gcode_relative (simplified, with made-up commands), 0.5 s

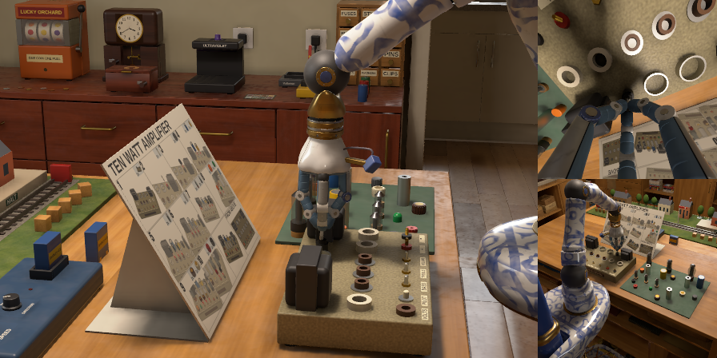R 495 108 108, 1 1 -100, 81 58 1, 1, tips 0 -8 147, 8 5 146, -8 4 146. Base. Camera 341 1435 594, 17 -94 -30, -98 -18 0

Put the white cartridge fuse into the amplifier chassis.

G91 G1 X0.0 Y0.4 Z-11.5 A0.0 B0.0 C0.0 S0.2
M100 (thumb) 0.0 0.5 -1.2
